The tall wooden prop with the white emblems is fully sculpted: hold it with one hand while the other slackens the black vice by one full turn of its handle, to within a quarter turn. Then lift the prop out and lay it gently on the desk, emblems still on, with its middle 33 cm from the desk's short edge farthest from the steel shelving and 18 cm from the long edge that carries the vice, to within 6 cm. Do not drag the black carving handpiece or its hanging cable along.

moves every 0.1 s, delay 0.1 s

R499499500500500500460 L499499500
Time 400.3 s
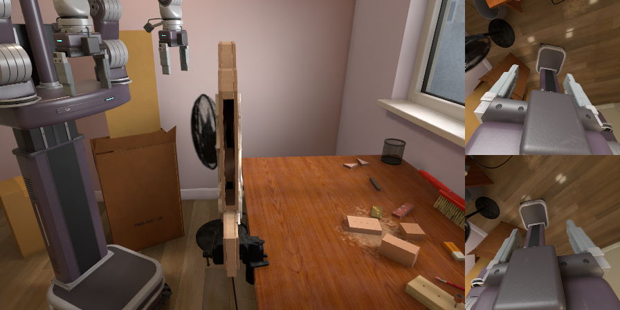C523 R414539435499600500455500411094e359448461 L454537514500600500455500411094e401447544

R500500500500500499460 L500499500499500499500
R501500499499500498460 L503499498498500496500
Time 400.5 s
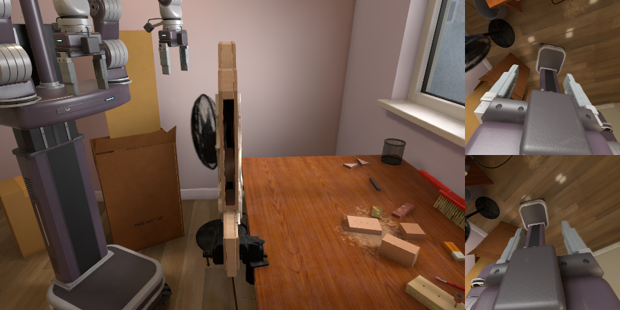C523 R414539435500600501455500411061e359448461 L454537514500600500455500411094e401447544

R503501498498500495460 L506498495496500493500
R506502497496500492463 L510497493494501489500
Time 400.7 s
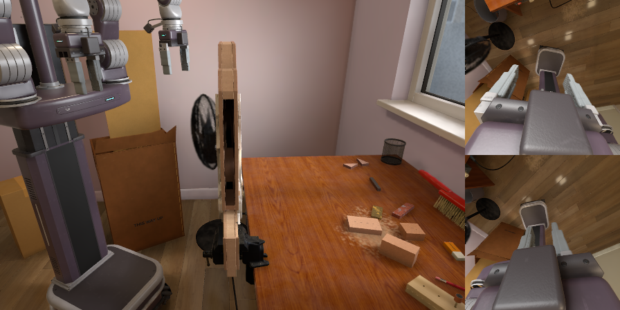C523 R415540435502600500455500411022e359448461 L456537513504600498455500411094e401446544

R508502496495500490500 L513497491493501486500
R510502494494500488500 L515496489491501484500
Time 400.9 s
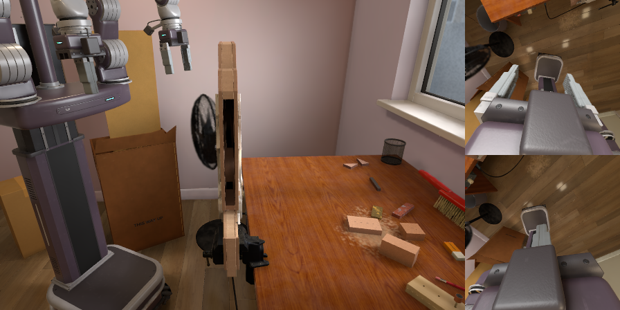C523 R416540434508600496455500411000e357448461 L458537511513599493454500411094e399446545

R512503493494501487500 L516495488490501483500
R513503493494501486500 L516495488490501483500
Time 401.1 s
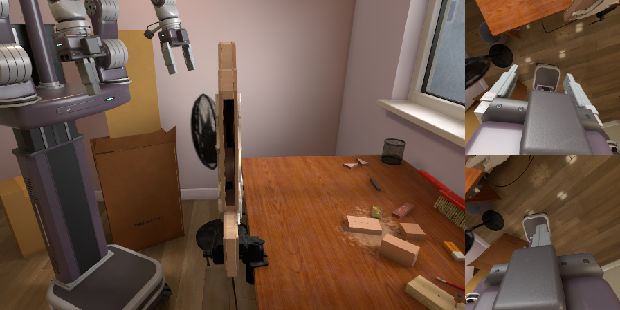C523 R419541432517598492455501411000e356447462 L462536509524596486453499412094e397446546

R512503493493500486500 L516494488491501483500
R512503492493500486500e495498501 L517494488491501483500
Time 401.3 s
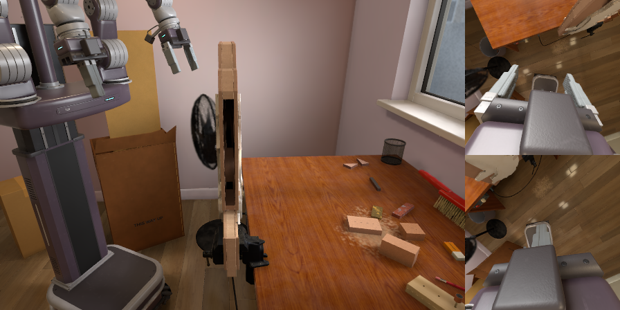C523 R422542431527596488454501411000e354447463 L465535506536591479453499412094e395446547

R513502492493500485500e500496500 L517494488490501483500e499500501
R513503493493500486500 L516494488490501482500e498502501
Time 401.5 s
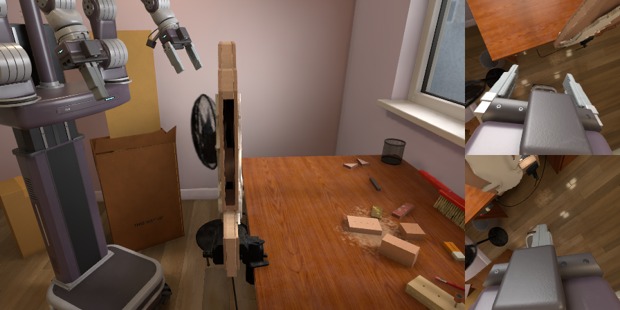C523 R424543429536592483455501411000e353447463 L469534503546585473452499412094e394445548

R512503493493500486500 L516493488490501482500e501503499
R511502492493500486500e503502498 L515493488490501483500e505503497
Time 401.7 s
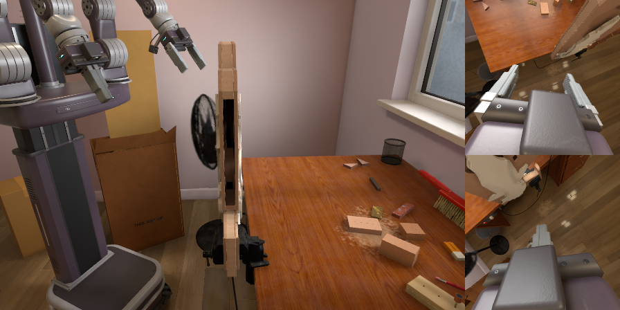C523 R427544427545587478455501411000e354447463 L473533501556576467451498413094e394446548

R512501492493500485500e507502496 L515493489490501483500e509503494
R512502493493500485500e510503495 L515493489490501483500e512505492
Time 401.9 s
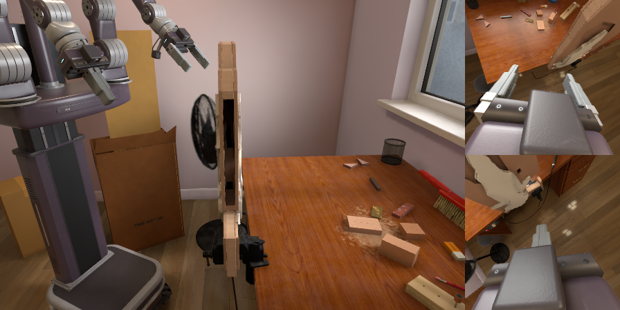C523 R430544425554580474455501411000e354448462 L476531498565566461450498413094e394446547

R512502493493500486500 L515493489490502483500e517506490
R512502493493501486500 L514493489490504483500
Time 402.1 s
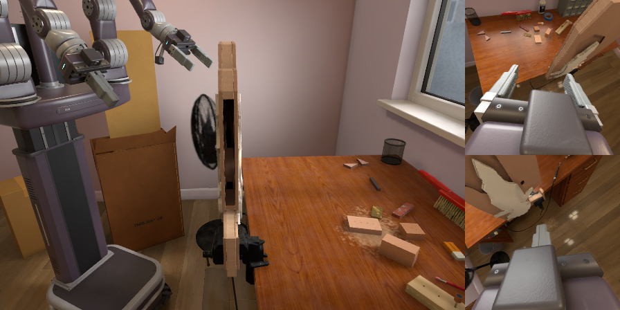C523 R433545424562572470455502411000e356448461 L479530496572554456449498414094e397447546

R511502493493500486500 L513493489490506484500
R511501494493499486500 L512492488490508485500
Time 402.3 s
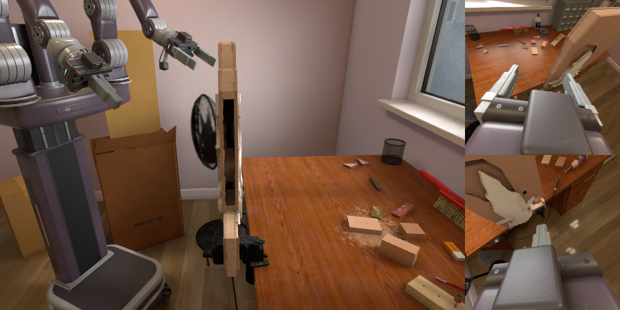C523 R435545422569564466455501411000e359450460 L482528493576542450446498416094e401449543

R511500494493498486500 L511493488490510486500
R511501494493498486500 L511493487490512487500
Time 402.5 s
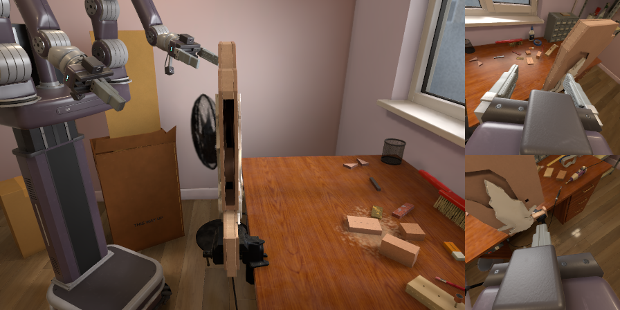C523 R438545421575555464456501410000e363452458 L485527491576531443440498420094e406451541

R511501494493497486500 L510494488490514489500
R512501494494495486500 L509494488491515491500
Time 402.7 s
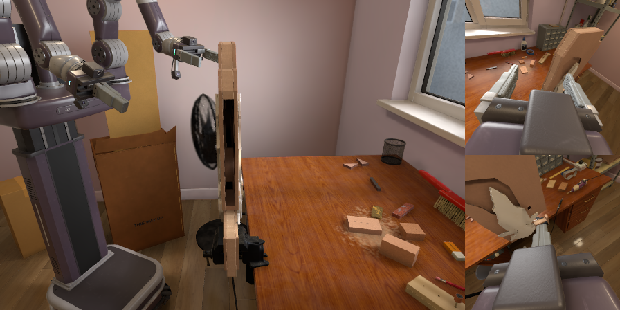C523 R440546420581545462457501410000e368455455 L487526488573519434433499426094e413454540

R512501495494494487500 L508494488491515492500
R511501495494493487500 L508494489492516492500
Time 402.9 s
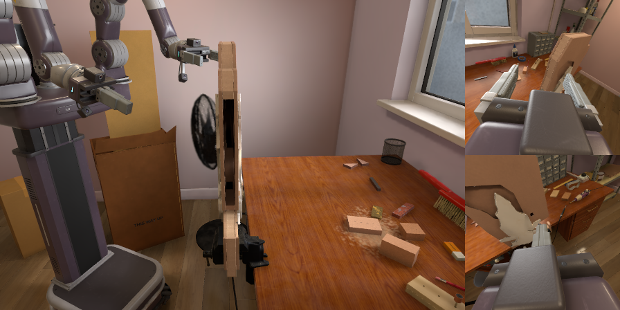C523 R443546418586536464461501408000e372459451 L490525485566511425425498434094e419457540

R512501495495492487500 L508494489492517493500
R512502494496491488500 L507494489492518495500
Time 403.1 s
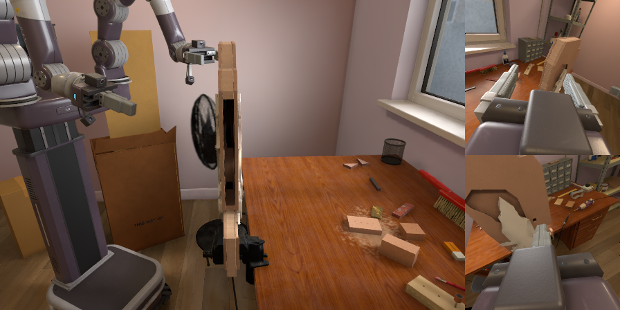C523 R446547417591526468466501406000e376464447 L492524482556503418417499444094e426461540

R512503494496490489500 L507495490493518496500
R513503494497489489500 L507495490494518497500
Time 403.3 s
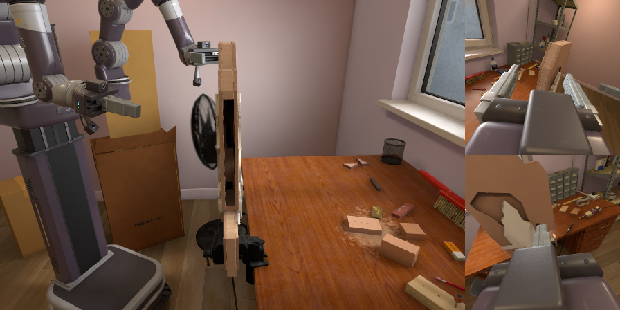C523 R449547416595517473473501404000e380469442 L493523480545496411411499455094e432465541

R514504494498488490500 L507495490494518497500
R514505494498488492500 L507495490495518498500
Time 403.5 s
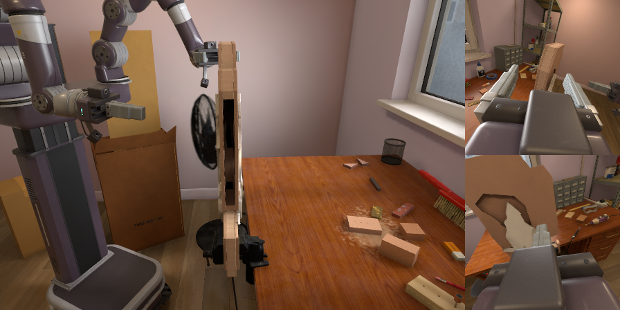C523 R452548414598509481481501402000e382474437 L495522478532492406405499468094e437469541

R513506494498488494500 L507495490496518499500
R512505495499489496500 L507496491497516499500
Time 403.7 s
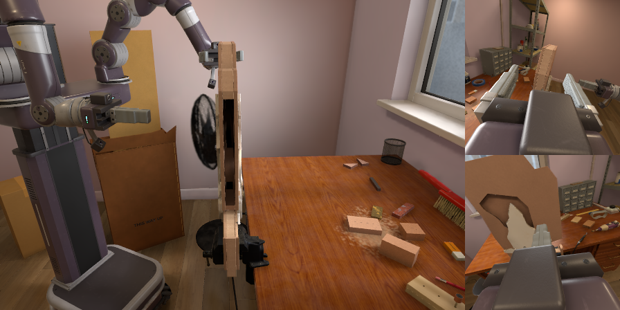C523 R455550413599504490490500401000e384479431 L497521475519488403402499481094e442473541

R509504495500492498500 L505497493498512499500
R506503497500495499500 L503497495499508500500
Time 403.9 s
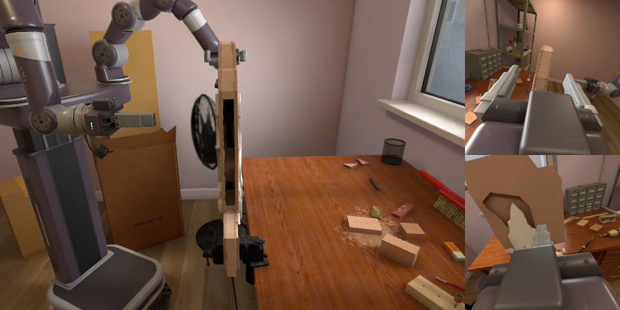C523 R458551412600501498498500400000e385483428 L499521473508487401400500492094e447478541

R503501499500497499500 L501498498500505500500
hold
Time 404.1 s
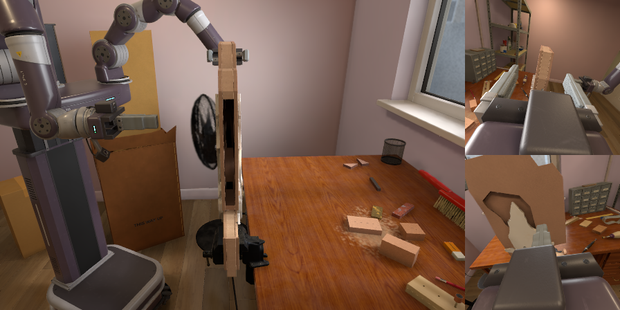C523 R459552411600500501501500400000e385485426 L499520472502486401400500498094e449481540

hold
hold
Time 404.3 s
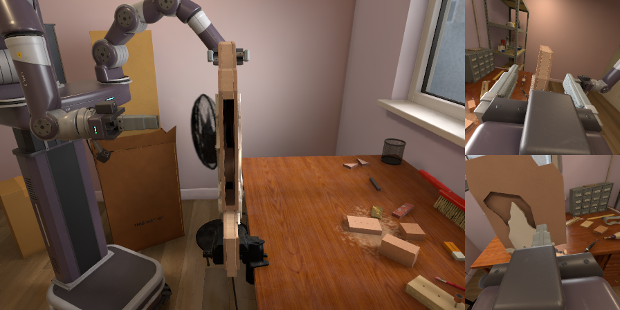C523 R460552411600500501501500400000e386486425 L499520472501486401400500499094e449481540

hold
L499498500
R499498500
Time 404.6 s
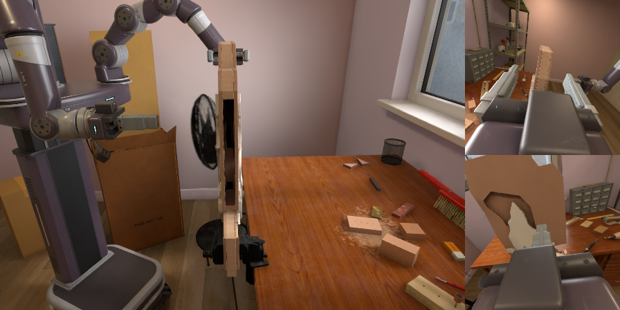C523 R460552411600500501501500400000e386486425 L499520472502486401400500498094e449481540

hold
L498498501
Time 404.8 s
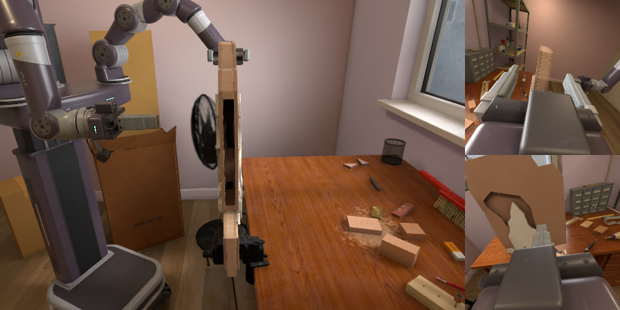C523 R460552411600500501501500400000e386486425 L499520472502486401400500498094e449481540

hold
R499499501
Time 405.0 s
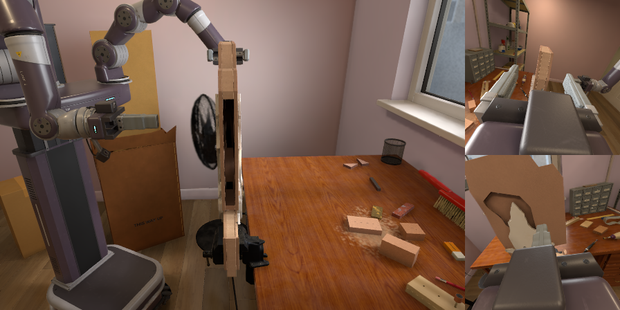C523 R460552411600500501501500400000e386486425 L499520472502486401400500498094e449481540

hold
R499500501
R499502501e501503499 Le500503500
R499504501e501505499 L499498500e499504500
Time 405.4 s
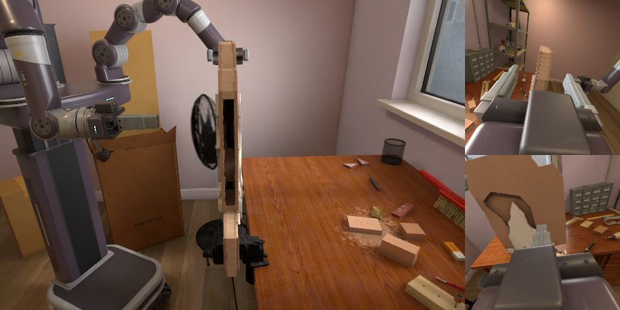C523 R460552411600500501501500400000e386486425 L499520472502486401400500498094e449481540

R499505500e500507499 Le498504500
R498507500e500508499 Le498505500
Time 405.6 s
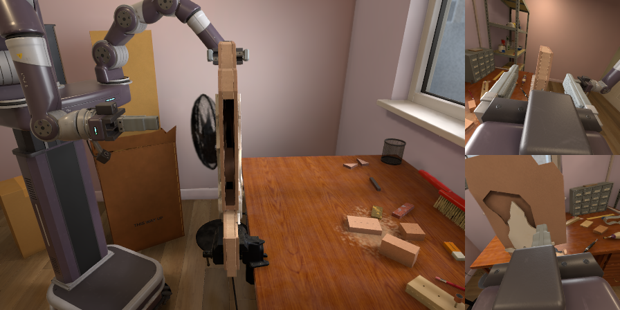C523 R460553411600500501501500400000e386487425 L499520472502486401400500498094e449481540

R498509501e500510499 L499499501e497506501
R499511501e500512500 Le497506501
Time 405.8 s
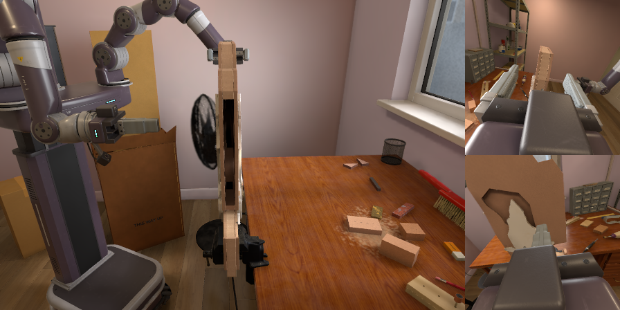C523 R459554411600500501501500400000e386488425 L499520472502486401400500498094e448482540

R500512500e500514500 Le496507501
R499514500e500515500 Le495508501
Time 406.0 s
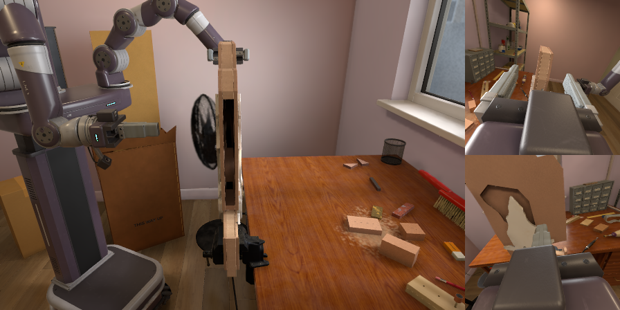C523 R459557411600500501501500400000e386491425 L499520472502486401400500498094e447483541

R499515501e500517500 Le495509501
R499516501e500517500 Le495509501
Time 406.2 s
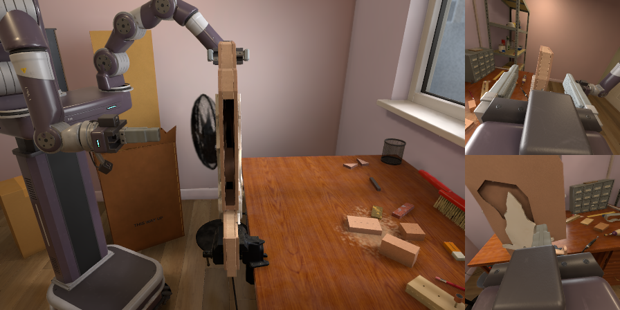C523 R460560411600500501501500400000e386494425 L499520472502487401400500498094e446485541

R499518501e501519499 Le495510501
R499519500e501520498 Le494510501
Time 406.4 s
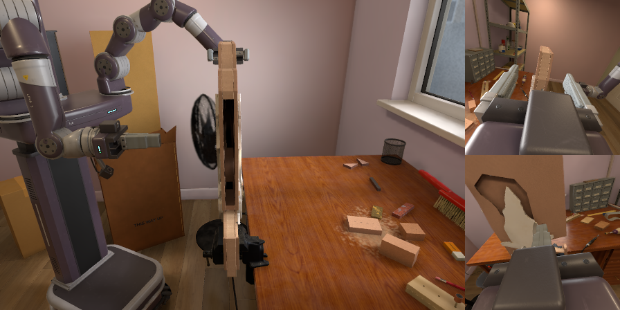C523 R460564411600500501501500400000e386498425 L499520472502486401400500498094e445486541

R499520500e501521499 Le495510501
R499520500e501521499 L499498500e495510501
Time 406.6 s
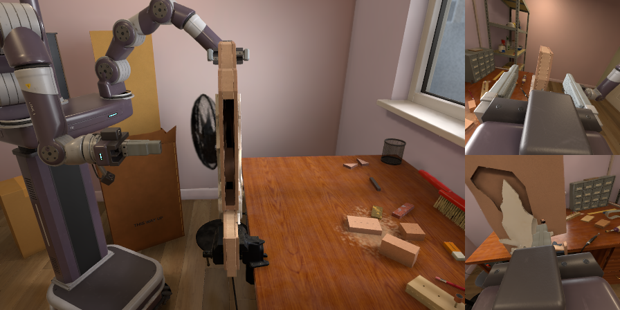C523 R460568411600500501501500400000e386502425 L499520472502486401400500498094e443488541

R499518501e501519499 Le495511501
R499517501e501518499 Le495512501
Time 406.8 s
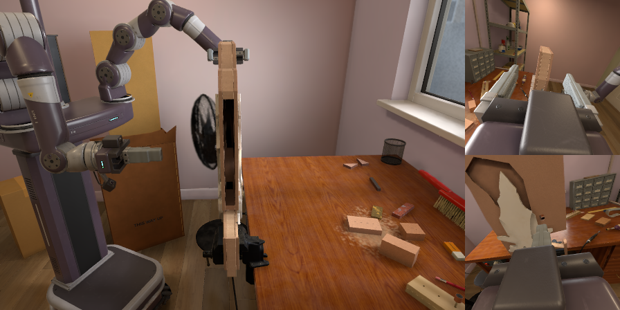C523 R460573411600500501501500400000e386507425 L499519472502486401400500498094e442490542

R499516501e500518500 Le495511501
R499516501e500517500 Le496511501
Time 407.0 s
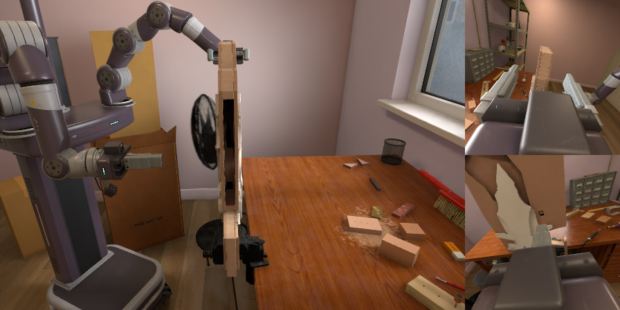C523 R459577411600500501501500400000e386510425 L499519472502487401400500498094e440492542

R499515500e500517499 L499499501e496511501
R499516500e500517499 Le496512501
